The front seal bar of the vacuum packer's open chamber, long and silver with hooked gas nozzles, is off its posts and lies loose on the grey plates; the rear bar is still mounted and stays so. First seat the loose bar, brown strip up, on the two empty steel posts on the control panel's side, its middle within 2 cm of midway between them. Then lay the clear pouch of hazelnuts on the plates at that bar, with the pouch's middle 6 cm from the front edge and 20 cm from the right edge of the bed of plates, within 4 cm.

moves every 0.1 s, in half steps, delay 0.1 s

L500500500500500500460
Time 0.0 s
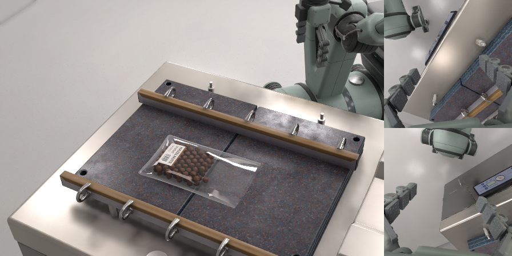C541 R545719669500600500527500404116e546675753 L568719574500600500527500404116e647685586

L486502489500506500460e485508483
L465504473500516500460e462518463
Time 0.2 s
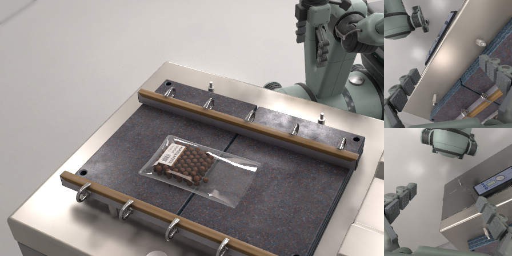C541 R545719670500600500527500404116e546675753 L567719574500600500527500404116e647685586

L445510455500524500500
L432512446500530500460
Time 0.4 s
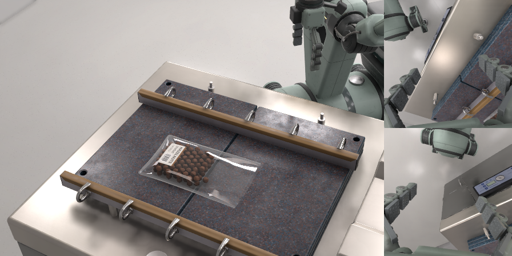C541 R545719669500600499527500404116e546675753 L562719570500600500519500402112e643687582

L426510442500534500460
L422512440498534501460
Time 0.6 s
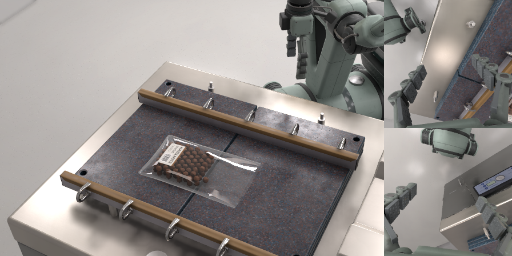C541 R545719669500600499527500404116e546675753 L553721562501600500503500400080e631687578

L422516440499534503466
L424516439499536503500
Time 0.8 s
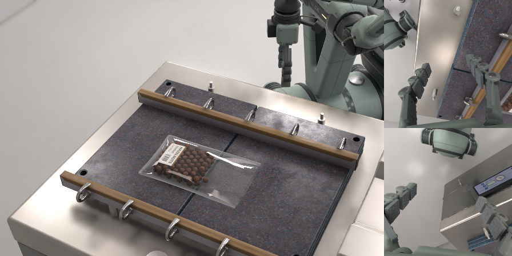C541 R545719669500600499527500404116e546675753 L544722555501600501491501400072e622688576

L424516439498536501500
L422518440498534501500
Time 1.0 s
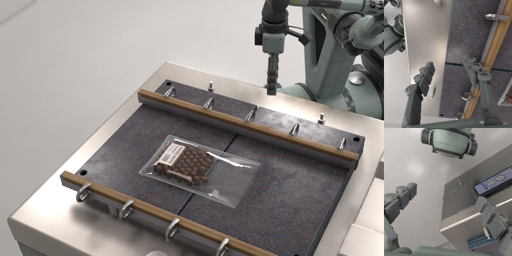C541 R545719669500600500527500404116e546675753 L536724548501600501477501403047e611689575

L427518444499532503500
L434516450497530504500
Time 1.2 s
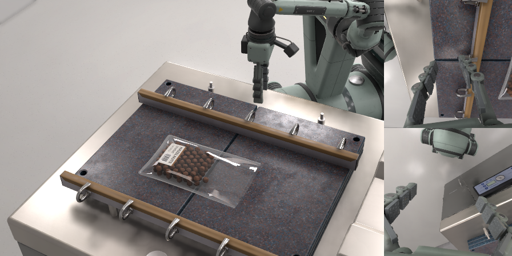C541 R545719669500600500527500404116e546675753 L528726542501600501465502406046e601692575

L447512459496524502500
L458510469498518501500
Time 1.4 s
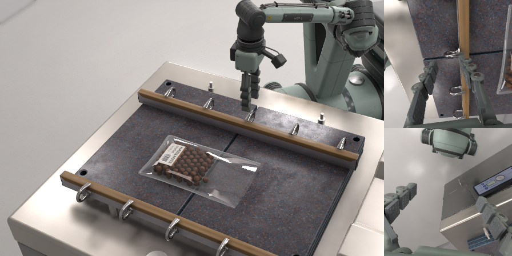C541 R545719669500600500527500404116e546675753 L522728537501600501456501410046e591695576

L473506480499512503500
hold
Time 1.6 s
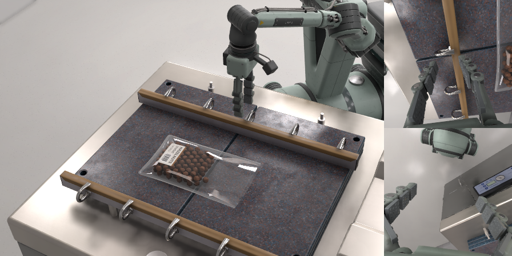C541 R544719669500600500527500404116e546675753 L519729535501600501452501412046e586697577

hold
hold
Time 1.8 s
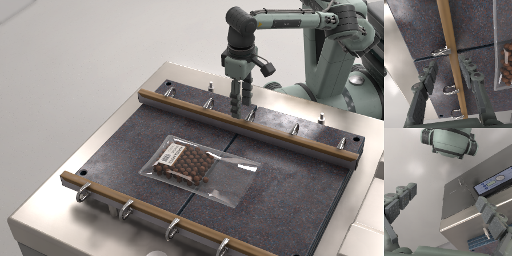C541 R545719669500600500527500404116e546675753 L519729535500600501452501413046e586697577

L497504499
L491520491
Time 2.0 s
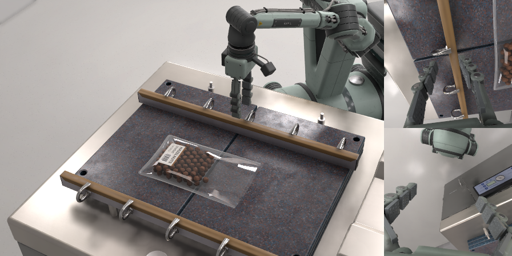C541 R545719669500600500527500404116e546675753 L518729535500600500452500412046e586697577

L488536484
L489542487
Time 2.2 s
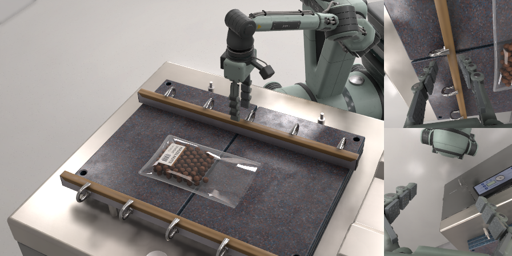C541 R545719669500600500527499404116e546675753 L517733533500600500452500412046e585699576

L496538495500502500500
L500532500
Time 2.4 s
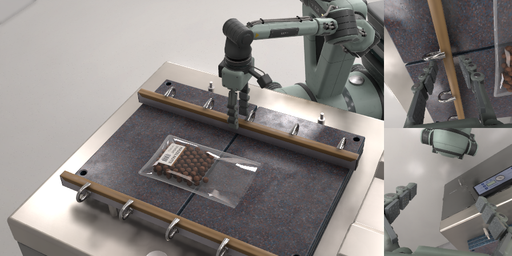C541 R545719669500600500527500404116e546675753 L516736532500600501451501413046e585699575

L500526500e513496496
L500514500e508496498
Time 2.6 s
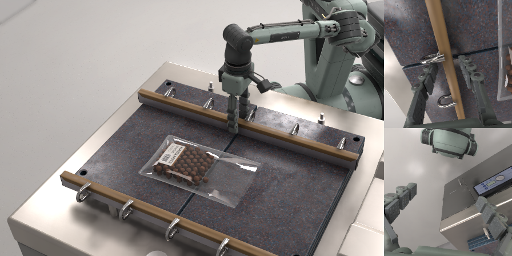C541 R545719669500600500527500404116e546675753 L517740532500600501451500413046e587700574

L500502500e503498501
hold
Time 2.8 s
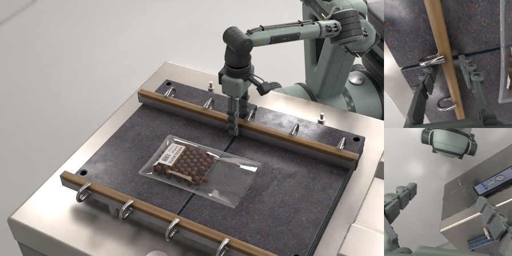C541 R545719669500600500527500404116e546675753 L516741532500600500451500413046e588699574

L500500500500500500460
L500500500500500500460
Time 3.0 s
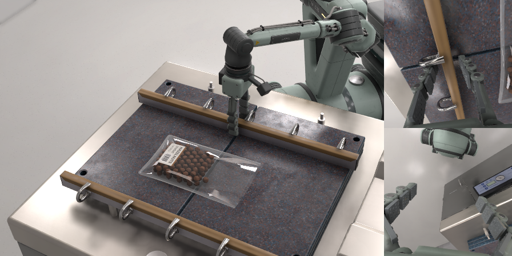C541 R545719669500600500527500404116e546675753 L517741532500600500451500413046e588699574

L500500500500500500460
hold
hold
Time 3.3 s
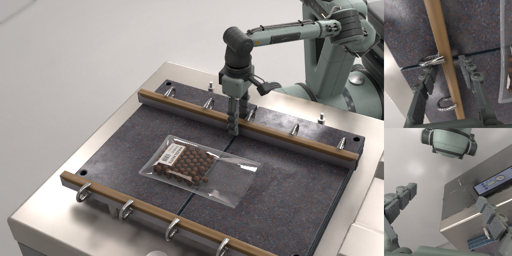C541 R545719669500600500527500404116e546675753 L517741532500600500451500413043e588699574

L500500500500500500461
hold
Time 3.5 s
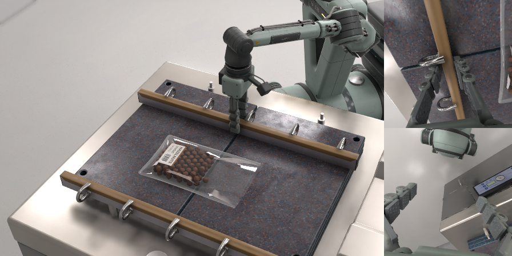C541 R545719669500600500527500404116e546675753 L516741532500600500451500413020e588699574

hold
hold
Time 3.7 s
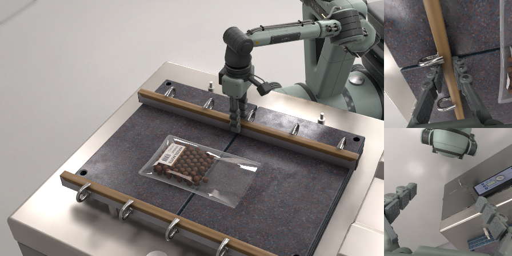C541 R545719669500600500527500404116e546675753 L516741532500600500451500413019e588699574

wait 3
L502482504
L507464510
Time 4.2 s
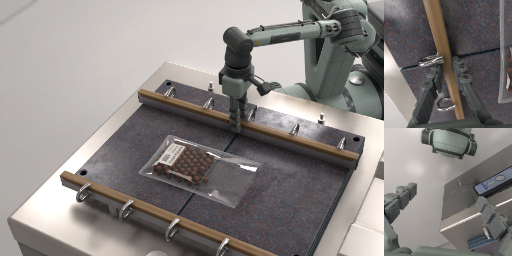C541 R544719669500600500527500404116e546675753 L517741532500600501451501413019e588699574

L519452535502500499500
L531454560504500498500
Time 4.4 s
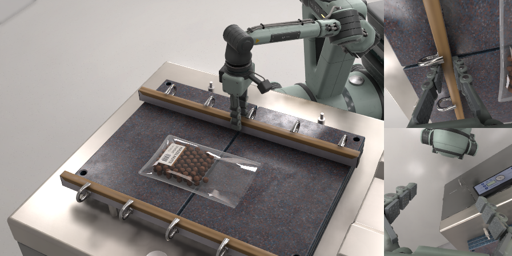C541 R544719669500600500527500404116e546675753 L518737535501600501451502413019e590697575

L543462577506500495500
L549478583511502495500
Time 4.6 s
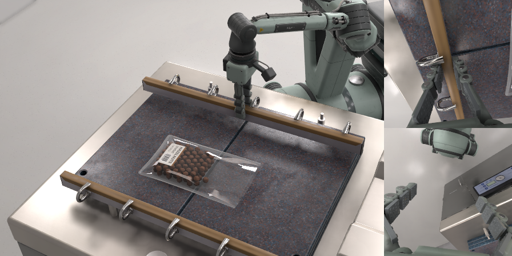C541 R544719669500600500527500404116e546675753 L522734543502600503452504412019e597694575

L550488587511502495500
L547492584511502495500
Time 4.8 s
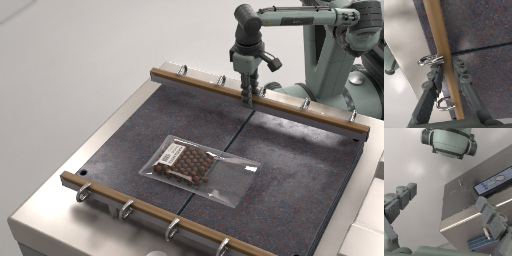C541 R544719669500600500527500404116e546675753 L528734553504600507452508413019e605692574

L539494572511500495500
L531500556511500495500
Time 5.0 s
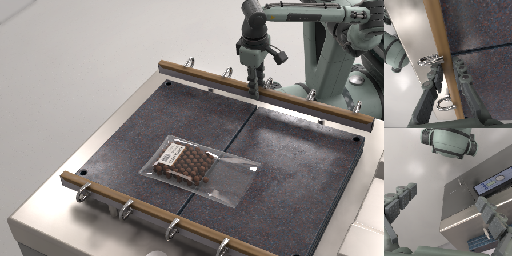C541 R544719669500600500527500404116e546675753 L532734561505599510452512413019e610692573

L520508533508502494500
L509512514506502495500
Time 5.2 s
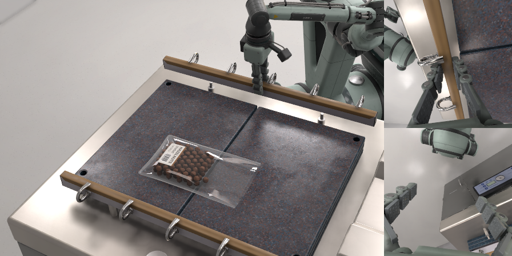C541 R545719669500600500527500404116e546675753 L534735564507599513452514413019e612692573

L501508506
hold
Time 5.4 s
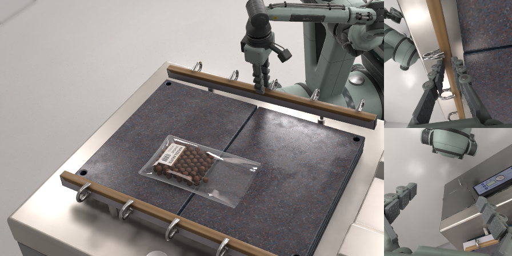C541 R545719669500600500527499404116e546675753 L535736566508599515452517414000e611693572

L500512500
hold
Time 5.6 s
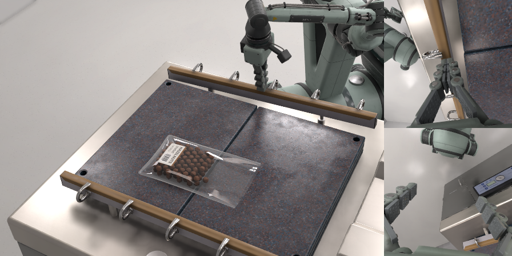C541 R545719669500600500527500404116e546675753 L535736565508599514452517414000e611693572

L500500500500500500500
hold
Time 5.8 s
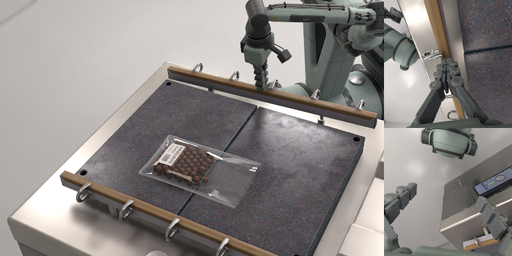C541 R545719669500600500527500404116e546675753 L534736565508599514452516414000e611693572

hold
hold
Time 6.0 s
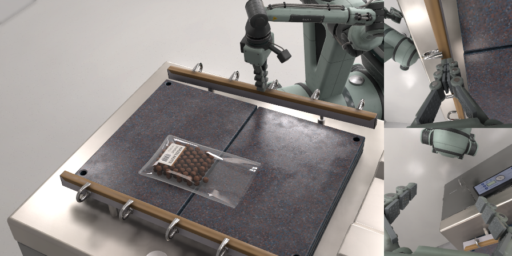C541 R545719669500600500527500404116e546675753 L535736566508599514452516414000e612693572

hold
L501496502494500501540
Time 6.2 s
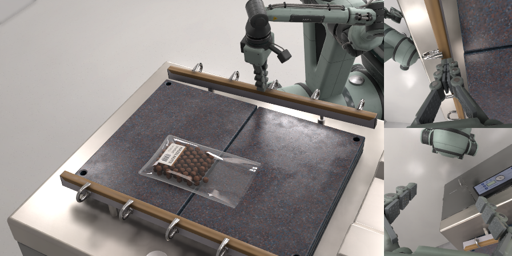C541 R545719669500600500527500404116e546675753 L535736566508599514452516414000e612693572

L502490504488500503540
L501488506487500504540
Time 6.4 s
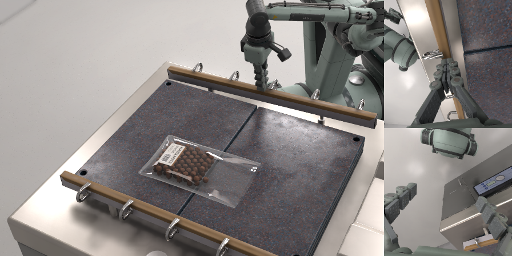C541 R545719669500600500527500404116e546675753 L535736566508599511452514414000e612693572

L500492504484500503540
L500496504484502503540
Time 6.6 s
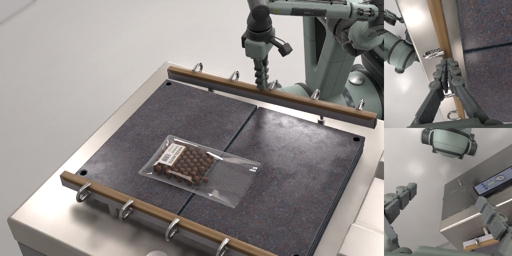C541 R545719669500600500527500404116e546675753 L535734566506600504451506413010e614691574

L501500502487502504534
L503510501492500502500
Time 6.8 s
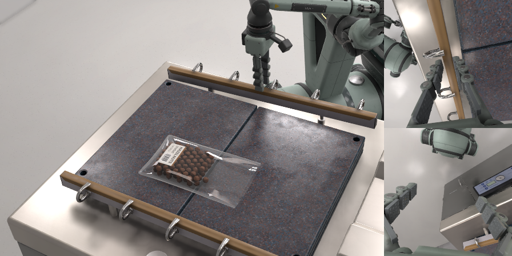C541 R545719669500600500527500404116e546675753 L535734567504600498450501413037e615690575

L502520499
L499526498
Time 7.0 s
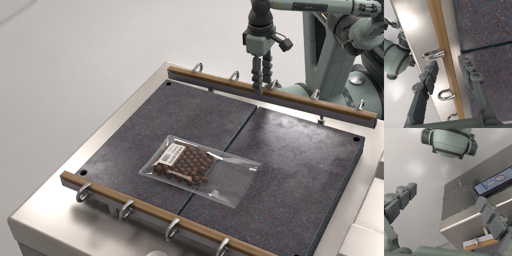C541 R545719669500600500527500404116e546675753 L535736567505600497451500413044e616690575

L502528499
L502526499
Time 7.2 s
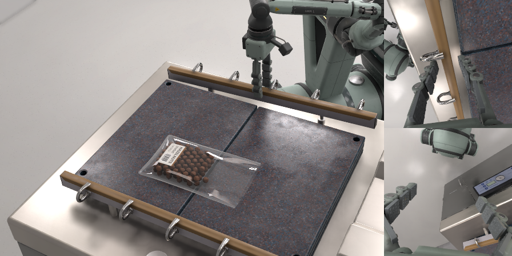C541 R545719669500600500527500404116e546675753 L535739567505600497451500413044e616691574

L500520500
L500512500
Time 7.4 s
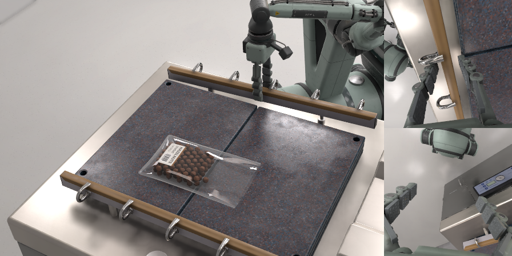C541 R545719669500600500527500404116e546675753 L535741567504600497451500413044e617692573

L500504500
hold
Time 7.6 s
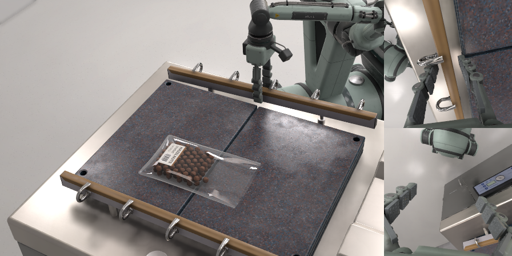C541 R545719669500600500527500404116e546675753 L535743567505600497451500413044e617692572

L500500500500500500460
L500500500500500500460
L500500500500500500460
hold
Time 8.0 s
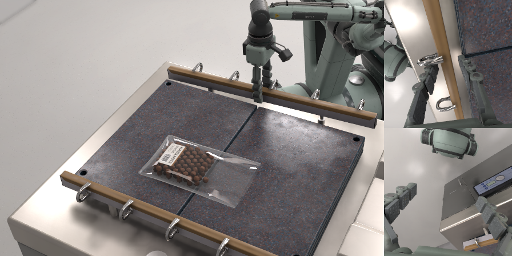C541 R545719669500600500527500404116e546675753 L535743567505600497451500413043e617692572

L500500500500500500460
hold
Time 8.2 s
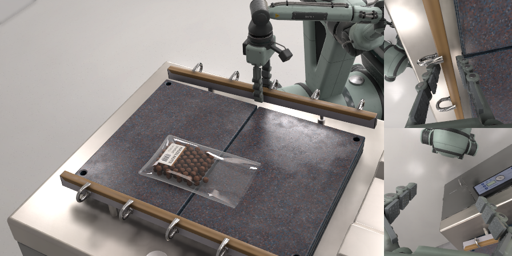C541 R545719669500600500527500404116e546675753 L535743567505600497451500413030e617692572

hold
hold
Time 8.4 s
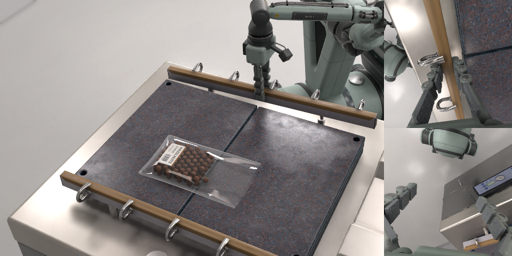C541 R545719669500600500527500404116e546675753 L535743567505600497451500413020e617692572

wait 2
L500498500
hold
L501498502500498500500
L502500504
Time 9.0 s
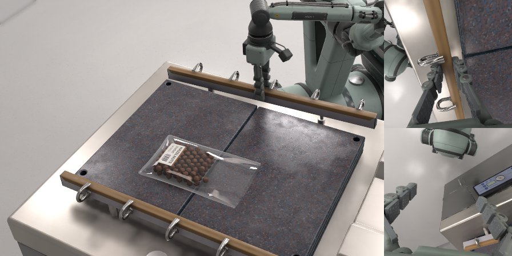C541 R545719669500600500527500404116e546675753 L535743567505600497451500413019e617692572

L502500504501498502500
L502502504
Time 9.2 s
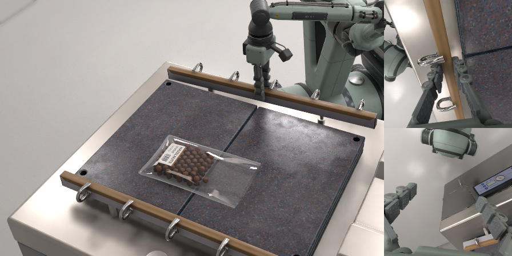C541 R545719669500600500527500404116e546675753 L535743567504600497451499413019e617692572

L501504502504498503500
L500496500502500504500
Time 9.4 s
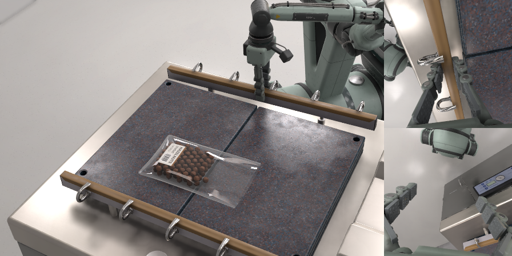C541 R544719669500600500527500404116e546675753 L535744567504600498452500413020e618693572

L501494502
L501496502502500504500
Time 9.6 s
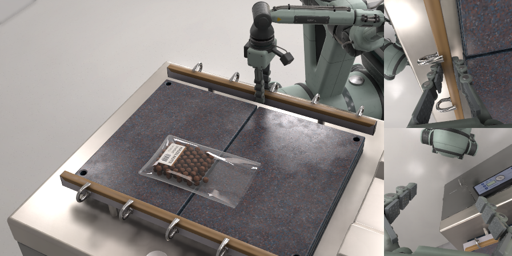C541 R545719669500600500527500404116e546675753 L535745567502600499452500412020e619694571

L500500500503500505500
hold
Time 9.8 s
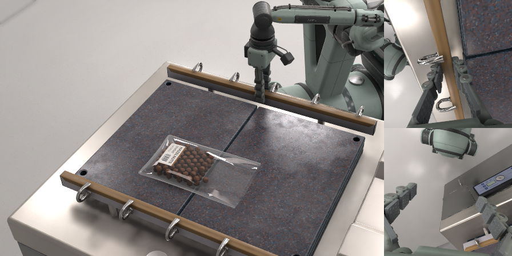C541 R545719669500600500527500404116e546675753 L535745567502600499452500412020e619694571

L500502500
hold
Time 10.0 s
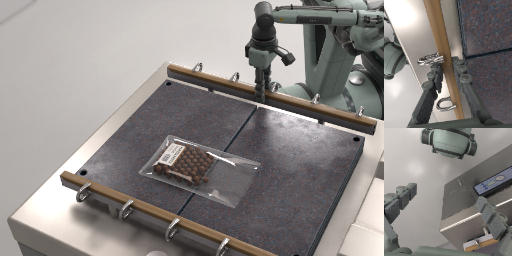C541 R545719669500600500527500404116e546675753 L535745567500600499452499413020e620694570

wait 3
L500504500
hold
hold
L500504500503500501514
hold
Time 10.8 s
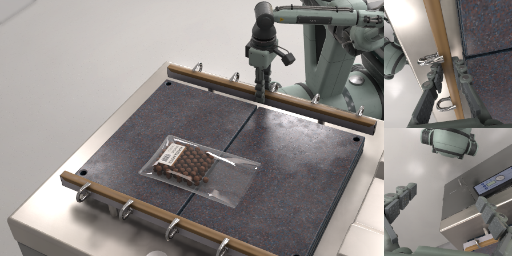C541 R545719669500600500527500404116e546675753 L535745567500600499452499413019e620694570

hold
hold
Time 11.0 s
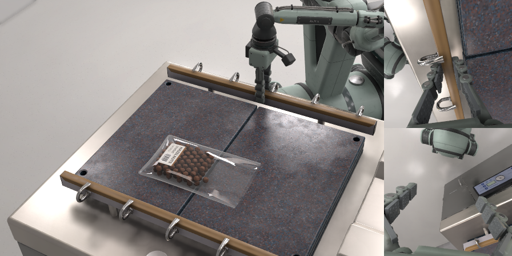C541 R545719669500600500527500404116e546675753 L535745567500600500451500413019e620695570

hold
hold
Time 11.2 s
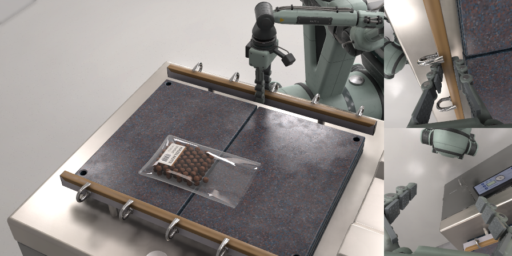C541 R545719669500600500527500404116e546675753 L535745567500600500452500413029e620695570

hold
hold
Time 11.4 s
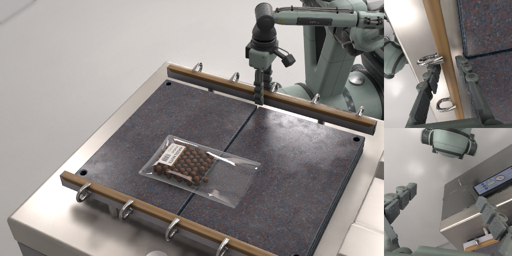C541 R545719669500600500527500404116e546675753 L535745567500600500452500413034e620695570

L500490500496500502500
L500472500493500503500
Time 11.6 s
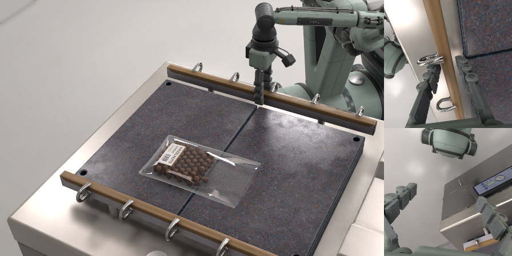C541 R545719669500600500527500404116e546675753 L535745567500600500452500413034e620695570

L498456496488500508500
L491448491483500510500
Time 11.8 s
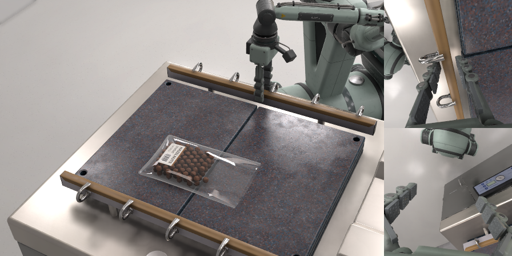C541 R545719669500600500527500404116e546675753 L535740567497600495452494413034e621693572

L479458479477502513500
L463478464472504516500
